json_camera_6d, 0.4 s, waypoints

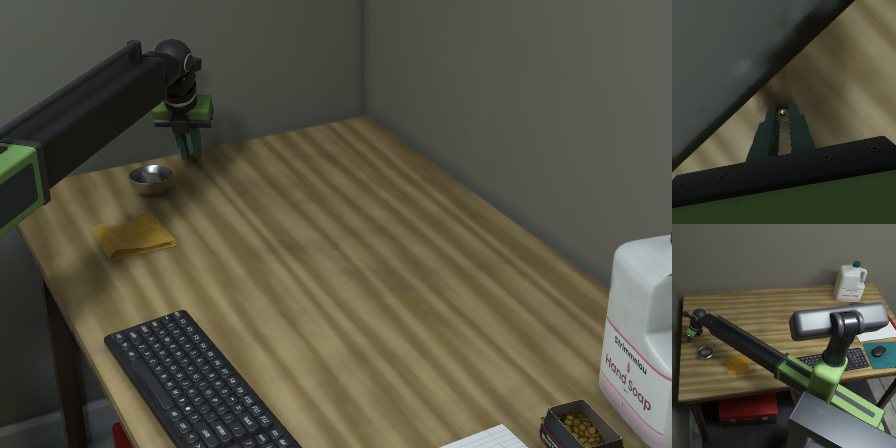R -292 -145 2259, 4 62 78, 100 2 -6, 15. Camera 948, -1 -88 -47
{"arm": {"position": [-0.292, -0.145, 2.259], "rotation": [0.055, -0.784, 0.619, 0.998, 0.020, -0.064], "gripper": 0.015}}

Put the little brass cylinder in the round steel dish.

{"arm": {"position": [-0.293, -0.185, 2.239], "rotation": [0.055, -0.784, 0.619, 0.998, 0.020, -0.064], "gripper": 0.009}}
